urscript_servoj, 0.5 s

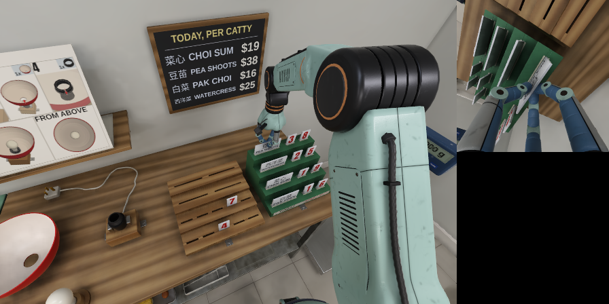R joints 5 33 82 0 60 -16, 548 -48 993, -3 -1 -100, 98 19 -4, 0, tips 0 -10 146, 6 5 145, -5 5 146. Torso joints 285. Base. Head -10 48. Camera 49 196 1535, 66 -12 -74, -18 -98 0
servoj([0.0820, 0.5674, 1.4383, 0.0009, 1.0440, -0.2783])
rq_move(254)
set_thumb([0.000, -0.010, 0.146])
set_index([0.006, 0.005, 0.145])
set_middle([-0.005, 0.005, 0.146])
set_torso([0.285])
set_base([0.000, 0.000, 0.0000])
set_head([-0.1809, 0.8401])

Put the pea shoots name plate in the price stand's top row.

servoj([0.0820, 0.5621, 1.4359, 0.0008, 1.0510, -0.2782])
rq_move(208)
set_thumb([0.000, -0.029, 0.146])
set_index([0.023, 0.014, 0.145])
set_middle([-0.022, 0.014, 0.146])
set_head([-0.1809, 0.8424])
